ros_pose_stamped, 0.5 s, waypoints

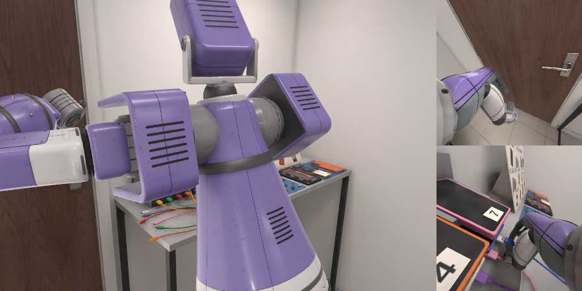R 532 -426 898, 24 -2 -97, 3 -100 2, 1, tips 19 36 106, 19 58 108, 7 45 63, -10 43 55. L 420 262 1132, 24 -25 -94, -71 -71 0, 12, tips 18 -28 106, 18 -66 108, 6 -44 74, -10 -40 66. Base. Camera -469 435 1428, 74 -62 -27, -64 -77 1
right_pose: {position: {x: 0.5319, y: -0.4259, z: 0.8985}, orientation: {x: 0.993, y: 0.015, z: 0.118, w: 0.010}}
right_gripper: {position: 0.0007}
right_thumb: {thumb_x: 0.0185, thumb_y: 0.0357, thumb_z: 0.1056}
right_index: {index_x: 0.0191, index_y: 0.0575, index_z: 0.1077}
right_middle: {middle_x: 0.0067, middle_y: 0.0454, middle_z: 0.0627}
right_ring: {ring_x: -0.0100, ring_y: 0.0432, ring_z: 0.0555}
left_pose: {position: {x: 0.4197, y: 0.2616, z: 1.1323}, orientation: {x: 0.909, y: -0.378, z: 0.161, w: 0.069}}
left_gripper: {position: 0.0121}
left_thumb: {thumb_x: 0.0177, thumb_y: -0.0277, thumb_z: 0.1060}
left_index: {index_x: 0.0175, index_y: -0.0659, index_z: 0.1081}
left_middle: {middle_x: 0.0064, middle_y: -0.0436, middle_z: 0.0739}
left_ring: {ring_x: -0.0101, ring_y: -0.0399, ring_z: 0.0657}
base: {forward: 0.0000, left: 0.0000, turn_left: 0.000}

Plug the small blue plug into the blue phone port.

right_pose: {position: {x: 0.5416, y: -0.4258, z: 0.8984}, orientation: {x: 0.991, y: 0.044, z: 0.117, w: 0.050}}
right_gripper: {position: 0.0000}
right_thumb: {thumb_x: 0.0204, thumb_y: 0.0448, thumb_z: 0.1015}
right_index: {index_x: 0.0204, index_y: 0.0487, index_z: 0.1032}
right_ring: {ring_x: -0.0099, ring_y: 0.0432, ring_z: 0.0554}
left_gripper: {position: 0.0125}
left_thumb: {thumb_x: 0.0178, thumb_y: -0.0273, thumb_z: 0.1067}
left_index: {index_x: 0.0175, index_y: -0.0661, index_z: 0.1074}
left_middle: {middle_x: 0.0064, middle_y: -0.0438, middle_z: 0.0741}
left_ring: {ring_x: -0.0101, ring_y: -0.0399, ring_z: 0.0658}
